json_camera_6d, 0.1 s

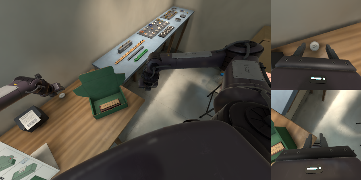R 72 -18 700, -2 25 97, 100 -3 2, 26. L -566 8 739, -29 11 95, 84 -44 31, 72. Base. Camera 695, 0 -57 -82
{"right": {"position": [0.072, -0.018, 0.700], "rotation": [-0.033, -0.968, 0.249, 0.999, -0.028, 0.024], "gripper": 0.026}, "left": {"position": [-0.566, 0.008, 0.739], "rotation": [-0.453, -0.891, -0.034, 0.844, -0.440, 0.306], "gripper": 0.072}, "base": [0.000, 0.000, 0.000]}

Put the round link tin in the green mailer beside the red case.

{"right": {"position": [0.072, -0.018, 0.700], "rotation": [-0.033, -0.968, 0.249, 0.999, -0.027, 0.025], "gripper": 0.026}, "left": {"position": [-0.566, 0.027, 0.765], "rotation": [-0.453, -0.891, -0.034, 0.844, -0.440, 0.306], "gripper": 0.068}, "base": [0.000, 0.000, 0.000]}
